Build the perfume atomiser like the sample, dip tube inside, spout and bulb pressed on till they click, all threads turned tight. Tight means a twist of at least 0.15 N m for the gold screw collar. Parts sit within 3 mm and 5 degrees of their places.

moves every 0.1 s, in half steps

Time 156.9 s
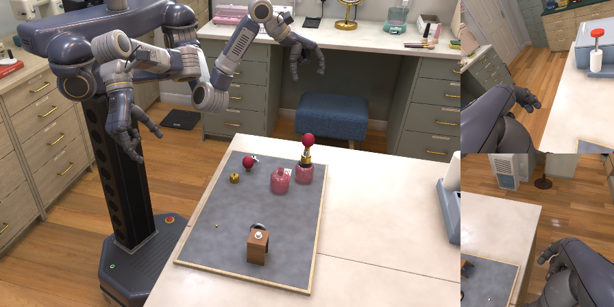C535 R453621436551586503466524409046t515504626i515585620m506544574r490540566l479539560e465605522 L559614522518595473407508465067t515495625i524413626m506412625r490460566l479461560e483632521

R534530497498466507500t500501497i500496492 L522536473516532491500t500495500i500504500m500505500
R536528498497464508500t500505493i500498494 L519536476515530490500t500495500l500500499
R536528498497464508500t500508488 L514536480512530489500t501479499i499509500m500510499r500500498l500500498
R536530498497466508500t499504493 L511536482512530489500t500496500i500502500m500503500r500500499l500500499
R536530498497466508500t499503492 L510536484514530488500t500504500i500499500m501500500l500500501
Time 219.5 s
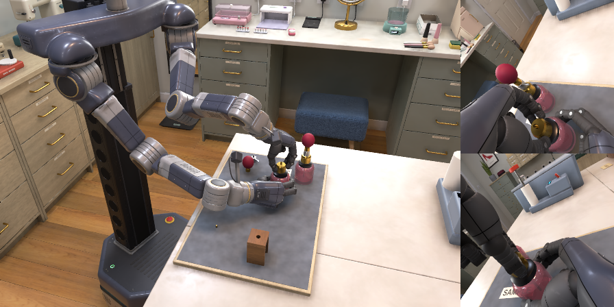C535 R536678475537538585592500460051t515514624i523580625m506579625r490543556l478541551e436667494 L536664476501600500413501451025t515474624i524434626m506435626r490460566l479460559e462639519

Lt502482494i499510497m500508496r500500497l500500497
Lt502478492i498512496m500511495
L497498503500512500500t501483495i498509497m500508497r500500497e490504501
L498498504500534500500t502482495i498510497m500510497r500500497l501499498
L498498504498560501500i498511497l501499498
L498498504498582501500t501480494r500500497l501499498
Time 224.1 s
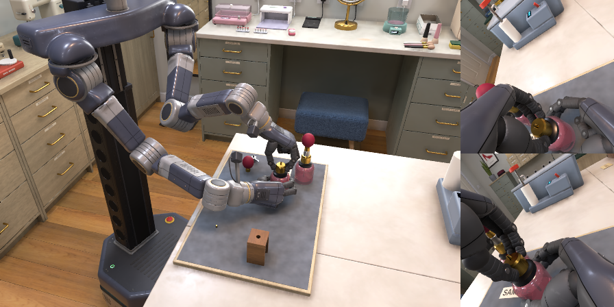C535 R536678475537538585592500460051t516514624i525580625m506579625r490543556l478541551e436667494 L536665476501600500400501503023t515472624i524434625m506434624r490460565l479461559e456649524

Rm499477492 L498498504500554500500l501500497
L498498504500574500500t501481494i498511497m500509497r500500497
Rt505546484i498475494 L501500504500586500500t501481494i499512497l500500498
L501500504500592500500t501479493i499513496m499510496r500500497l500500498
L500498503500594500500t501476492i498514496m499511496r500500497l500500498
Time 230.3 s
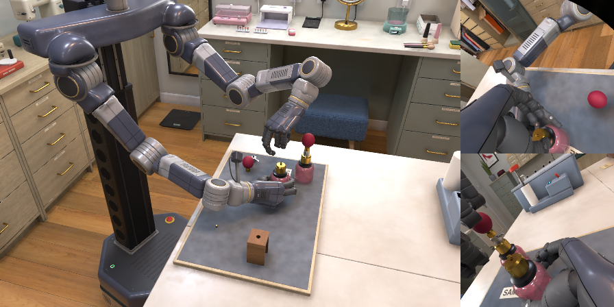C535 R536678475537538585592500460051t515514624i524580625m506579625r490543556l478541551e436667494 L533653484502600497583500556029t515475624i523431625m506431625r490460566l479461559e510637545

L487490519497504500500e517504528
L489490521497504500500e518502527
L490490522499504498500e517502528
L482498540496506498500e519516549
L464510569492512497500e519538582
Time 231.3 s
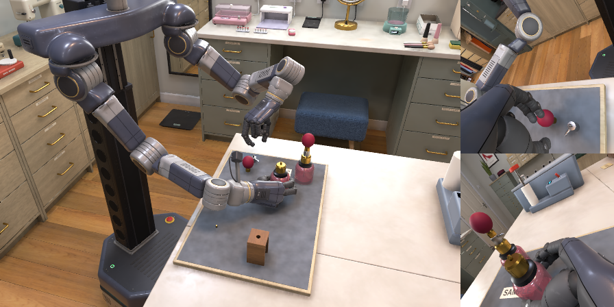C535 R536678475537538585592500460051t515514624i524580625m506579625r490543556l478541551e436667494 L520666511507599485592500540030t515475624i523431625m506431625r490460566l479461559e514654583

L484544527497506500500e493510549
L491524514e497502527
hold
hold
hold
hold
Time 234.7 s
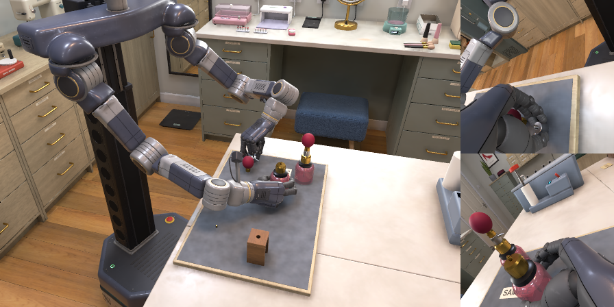C535 R536678475537538585592500460052t515512625i524580625m506579625r490543556l478542550e436667494 L518684514506599484593500537011t516466624i524441625m507440625r490460559l479460554e510658593

L498488501r500499497l500499498
L497476500
L501456492499498498500
L505438482500496500500r500499499l500499499
L512430465500490500500
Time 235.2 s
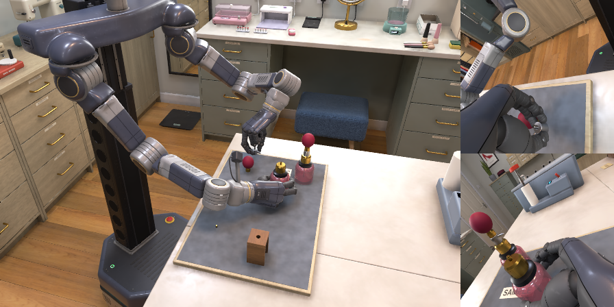C535 R536678475537538585592500460052t515512625i524580625m506579625r490543556l478542550e436667494 L520672512507598484592500540011t516466624i524441625m507440625r490459557l478459552e514654591

L522430449502484499500
L527432437500482500500r499499499l500499499e536444453
L529440430500480500500
L532450424499476498500t500490497i499504499m499506498r499499499
L534460420499476498500t500489496i499505498m499507497
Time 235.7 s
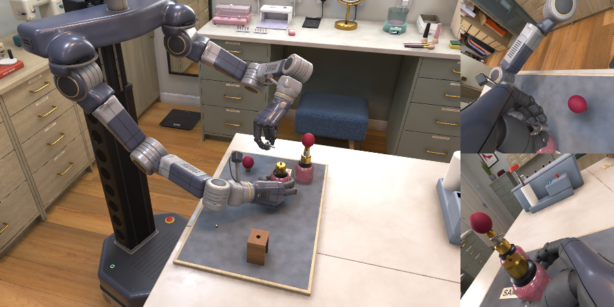C535 R536678475537538585592500460052t515512625i524580625m506579625r490543556l478542550e436667494 L529656493510599486582500557010t516466624i524441625m506440625r490458556l478458551e522640577

L535476421499476498500t501488496r500499500
L533492426499476498500
L525504444499482498500
L515508466499488498500
L507506486t500490497i499504499
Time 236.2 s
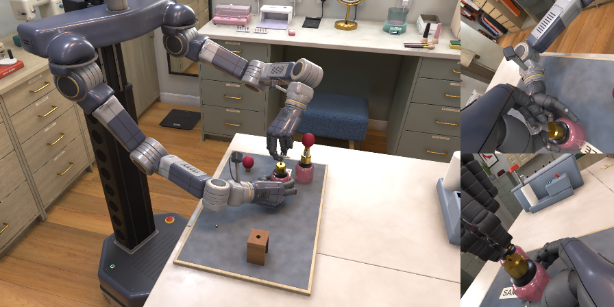C535 R536678475537538585592500460052t515512625i524580625m506579625r490543556l478542550e436667494 L536655477512599488572500569010t516466624i524441625m506440625r490457556l478458551e522632564

L500500497t500492498i499503499m500505498
hold
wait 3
R497500500
L497500503
hold
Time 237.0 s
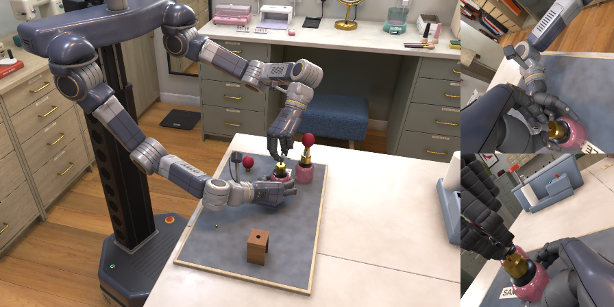C535 R536678475537538585592500460052t515512625i524580625m506579625r490543556l478542550e436667494 L536656477512598487572500570010t516466624i524441625m506440625r490457556l478458551e522632564

Rt501517498i498491499m501493499
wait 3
L496500501499500498500
R497498500 L496502501496500495500t499492497i499503499
L496506501498500494500e502502509
L497512503
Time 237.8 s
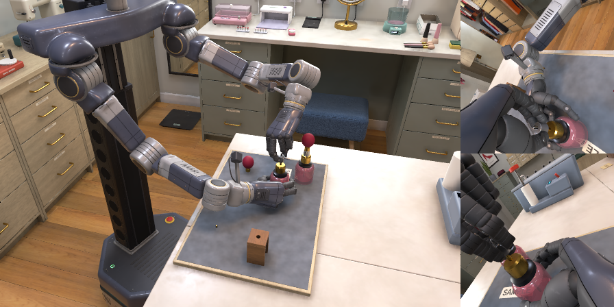C535 R535678475537538585592500460052t516512625i523580625m507579625r490543556l478542550e436667494 L536657477515598486572499570010t515466624i524441625m506440625r490457556l478458551e522633565

L497514503499500498500
L497512500
L497508500
L498504501
hold
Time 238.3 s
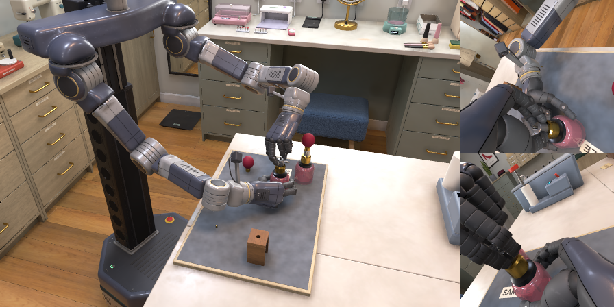C535 R535678475537538585592500460052t516512625i523580625m507579625r490543556l478542550e436667494 L536659477516598485572499570010t515466623i523441625m506440625r490457556l478458551e522635566

hold
Lt500494499i500502500m500504499
Lt500498500i500501500m500501500
Lt500501500i500499500m500499500
Lt500502500i500498500m500498500
Lt500503500i500496500m500497500
Lt500504500i500496500m500496500
Lt500502500
Lt500502500i500497500m500497500r500501502l500501502
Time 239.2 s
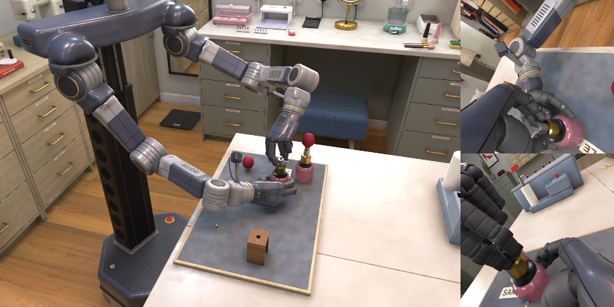C535 R536678475537538585592500460052t516512625i523580625m507579625r490543556l478542550e436667494 L536659477516598485572499570020t515470624i524436625m506435625r490457556l478458551e522635566

Lt500502500r500503504
Li500498500r500502506l501502505
Lr500501504l501503504
Li500499500l501502505
Lr500500502l501501504
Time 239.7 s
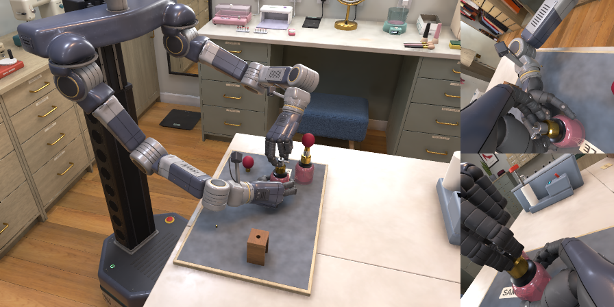C535 R536678475537538585592500460052t516512625i523580625m507579625r490543556l478542550e436667494 L536659477515598485572499570024t515472624i524434625m506433626r490460562l478461556e522635566

L497492500t500501501r500500502
L497486500r500500502
Ri500491499m499492498 L497484500501500502500r500500502
L498482501504500505500t500495500i500504500m500505500r500500502
L498486501505500506500t500494500i500505500
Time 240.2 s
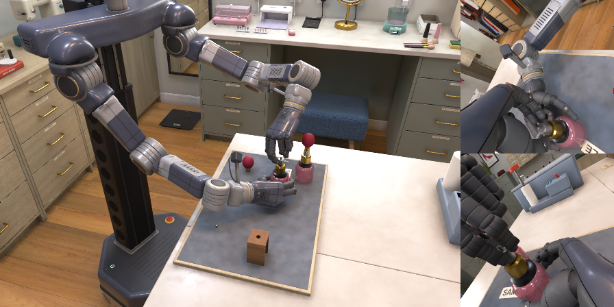C535 R536678475537538585592500460052t516512625i524580625m506579625r490543556l478542550e436667494 L536657477514598486572499570025t515473625i524433625m506434626r490460565l479461559e522633565

L499492498507500508500t500494500i500505500m500505500
L499494498509500508500t500494500i500505500m500506500
L498494501509500508500t500495500i500505500
L498496501507500508500i500505500m501504500
L499496498507500508500t501489496i499505498m500505497r500500499l500500499
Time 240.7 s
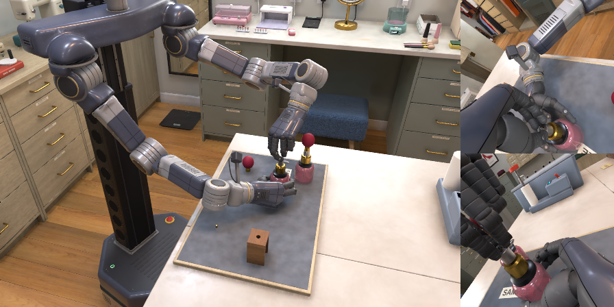C535 R536678475537538585592500460052t516512625i524580625m506579625r490543556l478542550e436667494 L536655477506600494572500570006t515464625i524442625m506443626r490460566l479461559e522628560

L499496498509500508500t500498500i500501500m500501500r500500501l500499500
L497498500507500508500t500501500
L497504500504500505500t500503501i500498501m500499501r500500501l500500501
L498512501503500503500t500502500i500501500
L498518501i500501500
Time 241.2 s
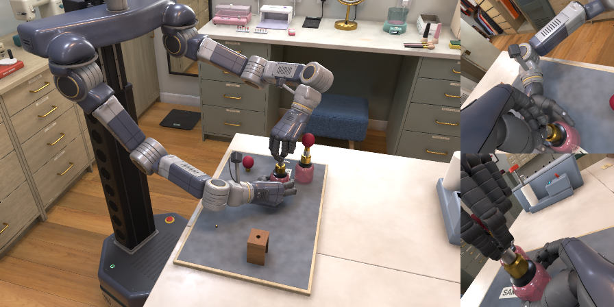C535 R535678475537538585592500460052t515512625i524580625m506579625r490543556l478542550e436667494 L536656477500600499572500570003t515462624i524443625m506445625r490460566l479461560e521626556

L500526503
L501532504m501498502
L501538504t500499500m501497503
L501540504m501496504
L502542506m500495505
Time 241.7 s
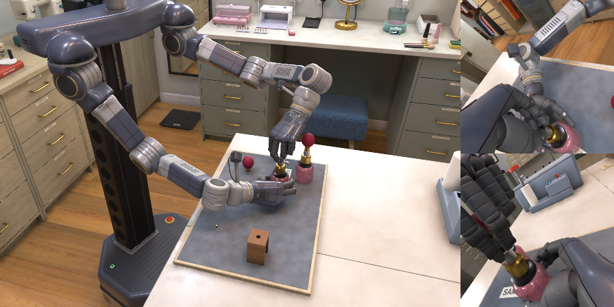C535 R535678475537538585592500460052t515513625i524580625m506580625r490543556l478542550e436667494 L535657476501600497572501569003t515464624i524444625m506447622r490460566l479461560e521627556

R500500500 L504544505t500498500m500494505
Lm500494506
Lm501493506
L504544505507498502500t500497500m501492507
Lm501491507
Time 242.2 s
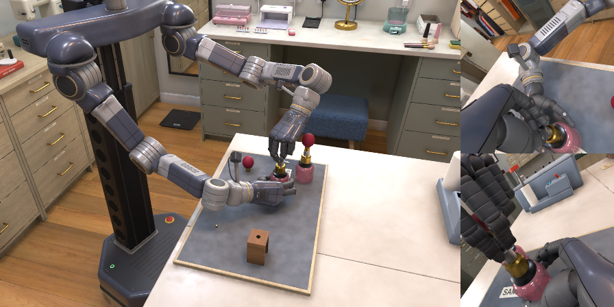C535 R535678475537538585592500460052t515513625i524581625m506580625r490543556l478542550e436667494 L535656476501600498572501569003t515464624i524444625m506447623r490460566l479461560e521626556

L504542505m501490507
L502534506t500496500m501489508
L502522506
L502514506m501488508
L499506508503500500500t500500499i500497500m501484507
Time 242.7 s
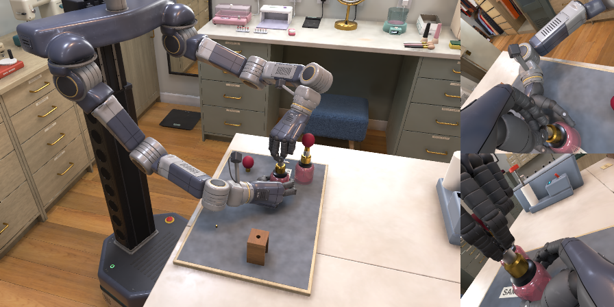C535 R535678475537538585592500460052t516513625i524580625m506579625r490543556l478542550e436667494 L535656476500600499572500570003t515463625i524444625m506446625r490460566l479461560e521626556

L490496516496502495500t500510499i500488500m500473505e510508523
L479490524492506491500t500521499i500480500m500463501
L464494537484510485500t500523500i500479500m499468497
L454500548477514480500m500494496
L451510554474514480500m500507498
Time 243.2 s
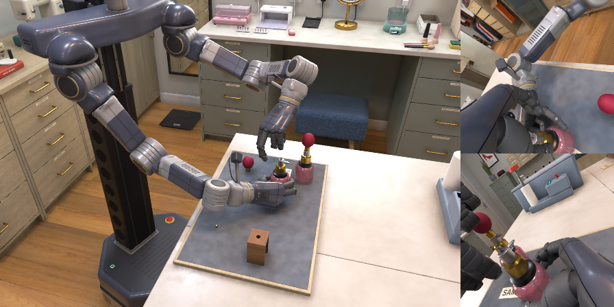C535 R536678475537538585592500460052t516512625i524580625m506579625r490543556l478542550e436667494 L529655484511598487577500564054t515485624i524421625m506409626r490460566l479461560e522635569

L451518554474514480500m500510499
L451524554474514480500
L453530552474516483500
L453536549474516483500e446570569
L457538545476514484500
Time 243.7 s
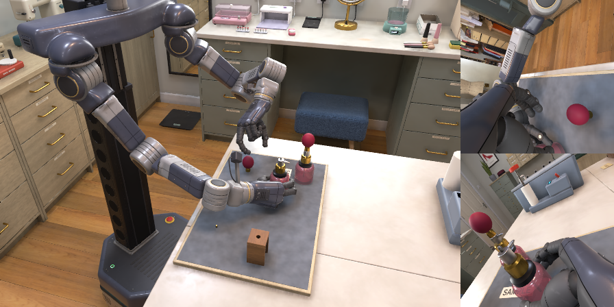C535 R535678475537538585592500460052t516512625i524580625m506579625r490543556l478542550e436667494 L517662497526588460585500553053t515487624i524420625m506419625r490460566l479461560e511656590

L467530535482510489500
L479520521489506494500
L489510509
hold
L497500500500500500500
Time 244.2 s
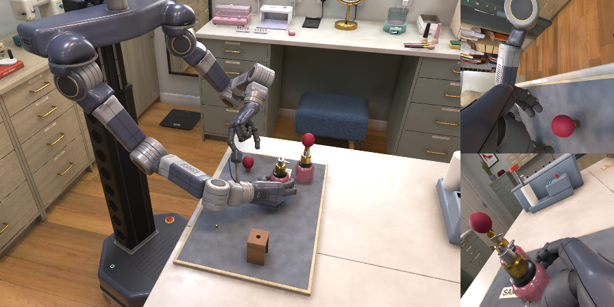C535 R536678475537538585592500460052t516512625i524580625m506579625r490543556l478542550e436667494 L513666502528582450587500549053t515487624i524420625m506419625r490460566l479461560e502665597

hold
hold
L497506500t500496500i500504500m500504500
L497516500i500502500m500502500r500500499l500500499
L500530500t500497500i500503500m500503500
